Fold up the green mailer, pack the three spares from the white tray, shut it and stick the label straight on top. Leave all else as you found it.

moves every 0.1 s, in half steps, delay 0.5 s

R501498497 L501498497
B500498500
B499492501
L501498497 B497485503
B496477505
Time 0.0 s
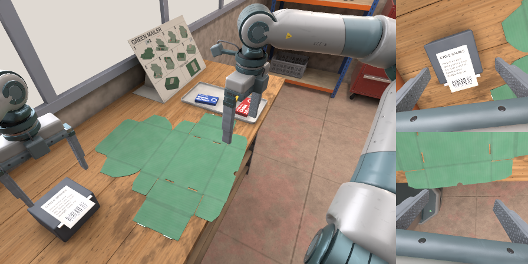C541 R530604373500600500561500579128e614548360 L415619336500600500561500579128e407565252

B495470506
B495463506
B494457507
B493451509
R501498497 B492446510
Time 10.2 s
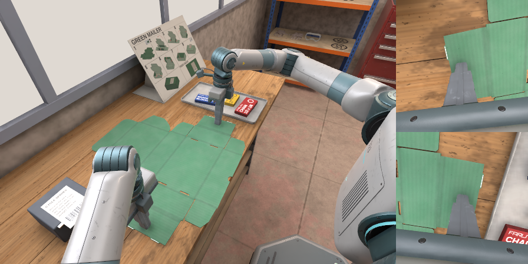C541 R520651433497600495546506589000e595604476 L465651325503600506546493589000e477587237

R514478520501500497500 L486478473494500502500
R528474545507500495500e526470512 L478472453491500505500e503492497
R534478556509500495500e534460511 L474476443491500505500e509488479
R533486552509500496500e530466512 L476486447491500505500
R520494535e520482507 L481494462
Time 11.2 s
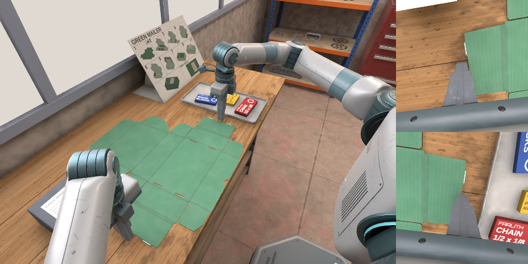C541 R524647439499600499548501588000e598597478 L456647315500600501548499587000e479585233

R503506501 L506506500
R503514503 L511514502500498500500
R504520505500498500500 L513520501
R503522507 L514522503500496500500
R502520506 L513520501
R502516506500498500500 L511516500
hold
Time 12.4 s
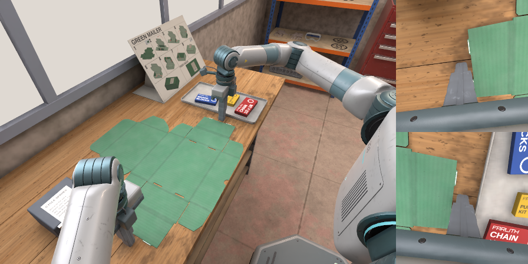C541 R525652442500600500547500588000e601598479 L458652314500600500547500588000e479587232

R490498478 L514498520500500500500
L510498515
R496496489 L507496508
R496494491 L507494506
R496488491 L507488508
R498478488 L506478511
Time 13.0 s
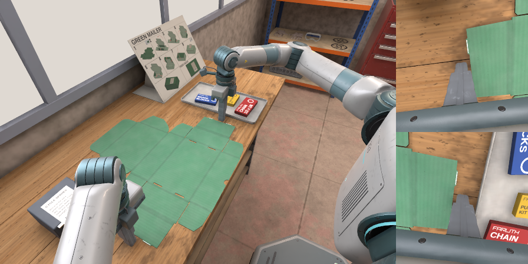C541 R525652441500600500547500588000e600598478 L458652315500600500547500588000e479587233

R494466485 L509466514
R492454479 L512454519
R488450475 L516448524
R486450469e477462490 L518448530
R485456467e479452489 L518456532
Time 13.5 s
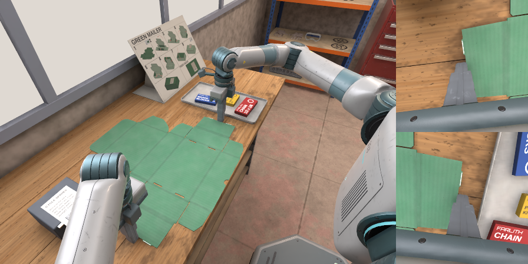C541 R524651440501600501547499588000e598597478 L459651316499600499546501589000e478586234

R486468469e481462490 L518468530
R494490485e494480496 L509490514
R504516505e513506506 L498516494
R515542522 L489542476
R518560532 L483560468
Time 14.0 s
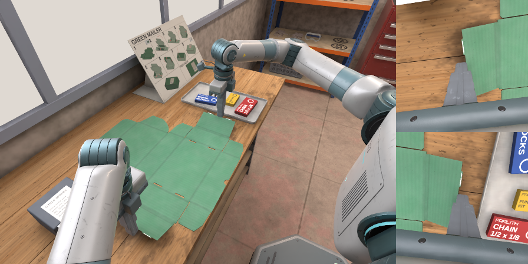C541 R523642437501600502547498588000e594590476 L460642319499600498546502589000e477582237

R516562526 L487562473
R510552515 L494552483e503520486
R507532506 L498532490
hold
hold
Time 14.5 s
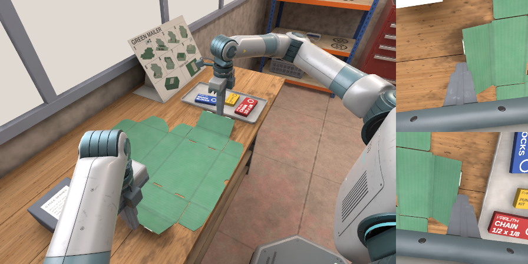C541 R523641437501600501547499588000e596589477 L460641319499600499546501589000e478582237

hold
hold
hold
R497498493 L505498509
R495494487 L510496515
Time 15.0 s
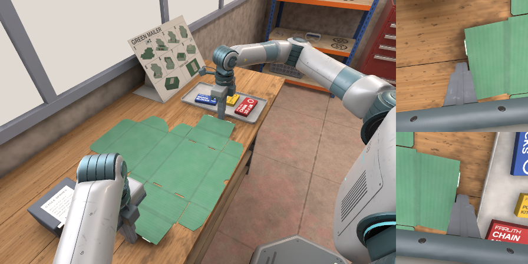C541 R524651440500600500547500588000e600594478 L459651316500600500547500588000e479586233

R492486486 L511486517
R492472486 L510472515
R488446475 L516444524
R482420464 L521420537
R474406450 L527406550
R471402440e448432470 L534404560
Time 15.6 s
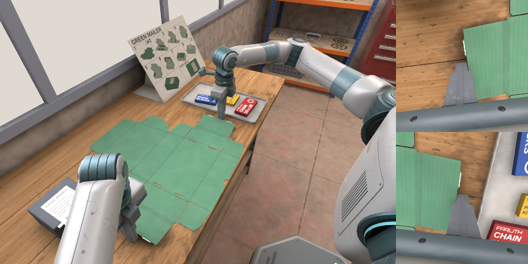C541 R524651439500600500547500588000e599594478 L459651317500600500547500588000e478586234

R467408429e443416462 L539406569
R461414421e439420457 L544414575
R458426413499500503500 L547426585502500499500
R454438406495500504500 L552438592506500498500e493456584
R449456400489500506500 L555456599511500494500
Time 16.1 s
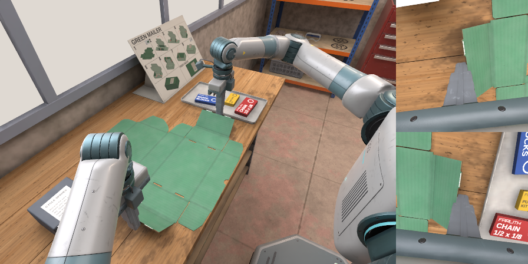C541 R521638434500600500547500588000e592586475 L462638323500600500547501588000e477579241

R446472392484500508500 L559472606516500492500
R445492390481500512500 L560492608520500490500
R446508392481500512500 L558508606522500490500
R456516412482500509500 L548516587518500491500
R470516437 L534518562512500493500
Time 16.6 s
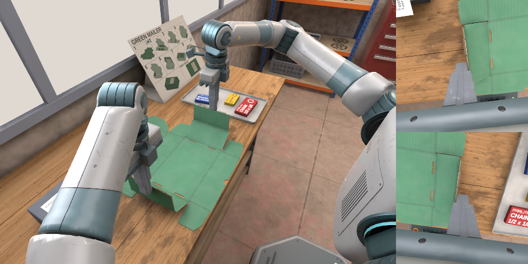C541 R513624420500600500547501588000e582574468 L470624337500600500547500588000e475572253

R490508474 L516508524
R508498510500500500500e506496504 L496498491498500501500
R529488549509500496500 L476486449491500505500
R546482581516500492500 L460482417484500508500e507482457
R556490603520500490500 L448490396480500510500e508484443
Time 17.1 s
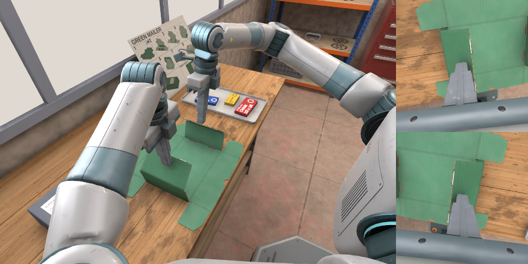C541 R502622399494599489546513588000e570575460 L481622357506599512546487588000e474571266

R559502610520500490500 L443502389480500510500
R560518612516500492500 L442516387484500508500
R562530607 L447530390488500507500
R569544591 L463544392
R577552573504500499500 L482552396
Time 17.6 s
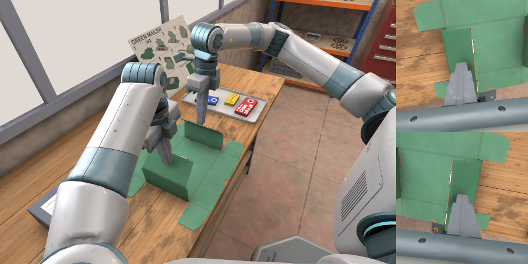C541 R505621404495599491547510588000e574573462 L478621353505599509546490588000e474570262

R574550553 L498550411
R560542539 L503542428
R539526524 L504528456
L502514476
L501504491
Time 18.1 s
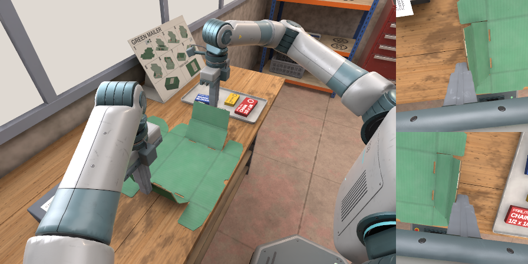C541 R517626425499600499547501588000e589578472 L468626331500600500547500588000e476575245

hold
hold
hold
R523504487e508496503 L524502489e505496492
R546508474 L547508478
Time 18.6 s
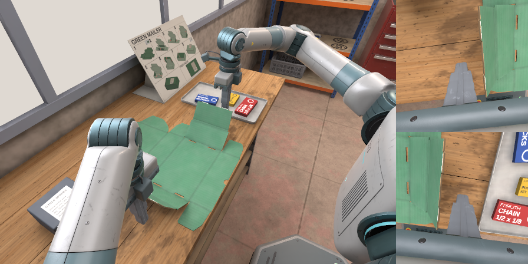C541 R526633431499600500547500588000e597582476 L468633320500600500547500588000e478579236

R574514459499500498500 L578514464
R590520444 L598520459502500499500
R579532427496498500500 L607532477504500499500
R554544411494498500515 L605544505505500496515
R517554399491500504500e459524488 L592554544509500495500
R487558398489500504540e438526479 L576558570510500492540e475518559
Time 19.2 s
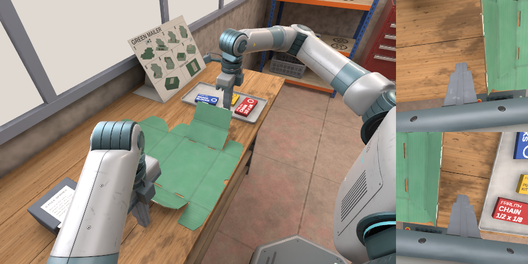C541 R529634430500600500547500588000e598581477 L470634318500600500547500588000e479578234

R476550413489500504531 L557550570508500493531
R476538432 L543536556507500495500
R486520458494500502500 L528522534
L515508518504500499500
hold
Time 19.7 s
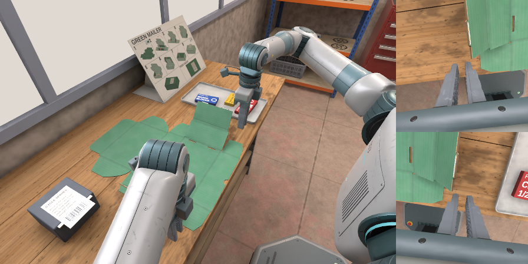C541 R542641415499600498546502589015e600584478 L489641316500600502547498588015e480581230

R501500497
hold
hold
R499508498501500502500 L501508502
R496514495 L502516506
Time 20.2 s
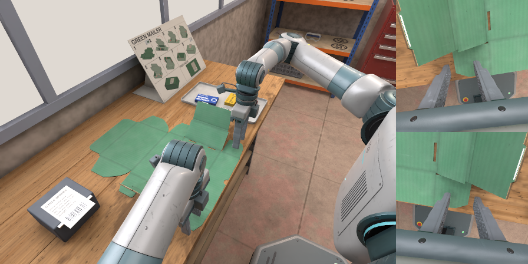C541 R538648403497600493546507588046e590588474 L497648326503600506546493588046e477583239

R492514490 L507516512
R490510485 L509510518
R492504486 L508502516
R496500489 L506498511
hold
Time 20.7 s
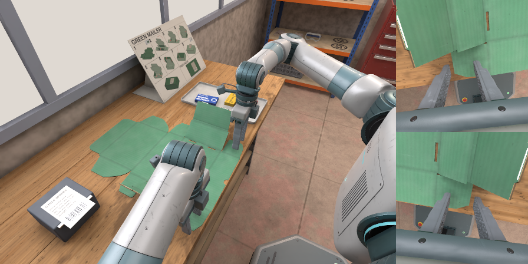C541 R537649402497600493546508588046e590588474 L497649327504600507546492588046e476584239

R496496491 L505494509
R496488489 L506486511
R495476487 L509476512
R493460481 L511460517
R491448476 L515448522
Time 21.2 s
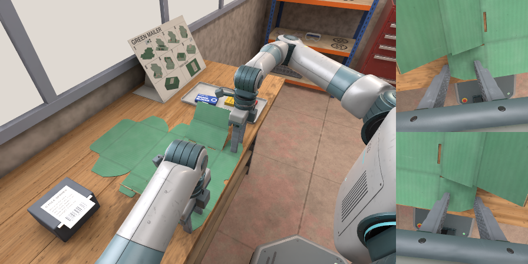C541 R536651401497600494546507588048e588589473 L498651328503600506546494588048e475585242

R486446469495500504507 L518446530506502498507
R485454467 L518456530
R493480481 L511482517
R502508499 L502510499
R511534517488500507500 L493532481513500495500
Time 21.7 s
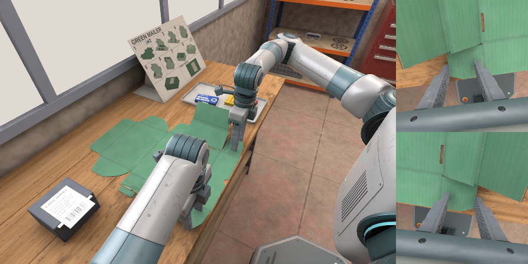C541 R536647400498600495547505588049e586588472 L498647329503600505546495589049e475583244

R516544524482500509500e571550539 L488544475518500491500
R514544520478500510500e577550539 L490544478521500488500
R509536512478500510500 L494536485519500488500
R507524506 L499524492514500492500
hold
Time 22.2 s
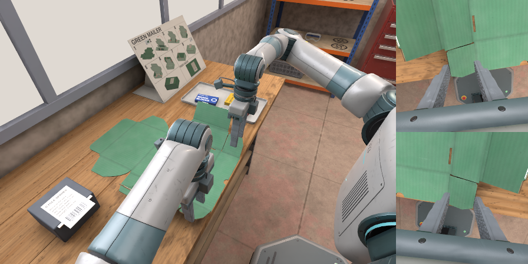C541 R535641398497600495547506588048e584583471 L499642331503600505547494588048e475579247

hold
hold
hold
hold
R496496491 L505496509
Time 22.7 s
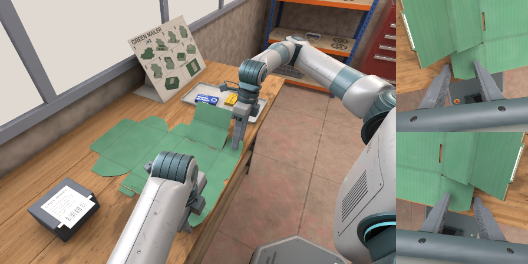C541 R537649401491598482546520587046e597592477 L498649328510598518546480587046e478588233

R493494481 L512494519
R490486478 L512486521
R490474480 L512476521
R486456469 L518456530501500502500
R478444455 L525444544e487460550
R470442439497498503500 L534440562
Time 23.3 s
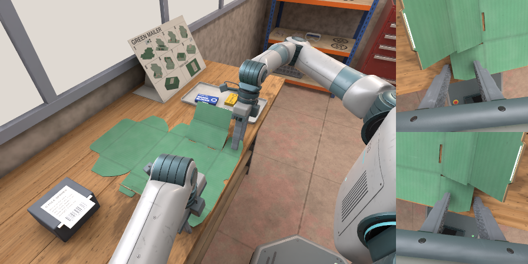C541 R536649401490598482546521587046e598593478 L498649328510598519546479586046e479589232

R466450432 L537450569
R463468426495500504500 L541468574506500498500
R461494421489500506500e439498463 L544494577511500494500
R463524424482500509500 L543524574518500491500
R468546433475500512500 L537546563525500486500
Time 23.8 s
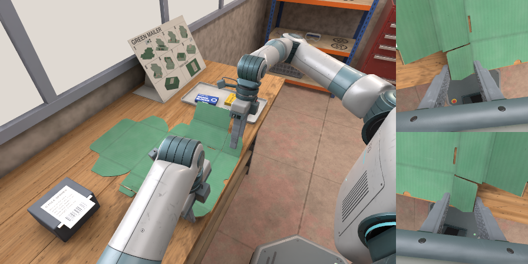C541 R533641394491598482546520587046e589587473 L501641335509598518546480587047e476582241

R478554453476500511500 L526554546522500490500
R487548471484500508500 L517548528516500492500
R494534485 L509534514
R500518494497500503500
R502498499 L502498499
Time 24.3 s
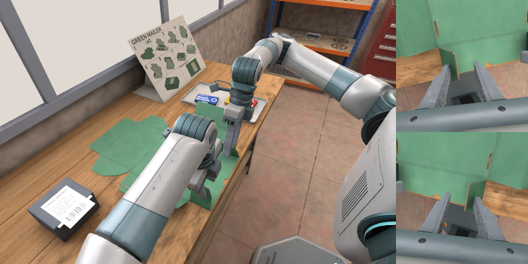C541 R526640381488596477545526585046e579586468 L508640349512597523545474585046e474581253

R506484504503500501500 L500484494499500503500
R513466518517500504500 L492468479493500515500
R522454536534502506500 L486454463485498534500
R533460552551504511500 L477458445478496549500
R537474563560508511496 L470472437475492557496e506416538
